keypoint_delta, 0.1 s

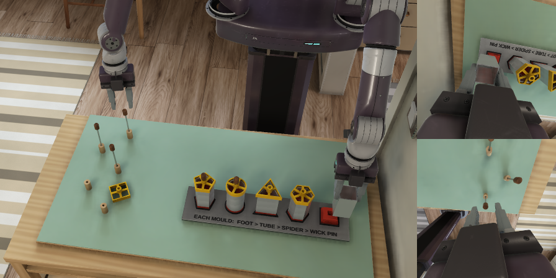R -258 1002 996, 1 99 -12, -99 -1 -12, 39. L 358 1024 688, 0 99 -12, -99 1 15, 44. Base. Camera 2018, 0 76 65, 100 0 0

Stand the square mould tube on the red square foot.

R500500500 L500504500510500499491500502 B500500500
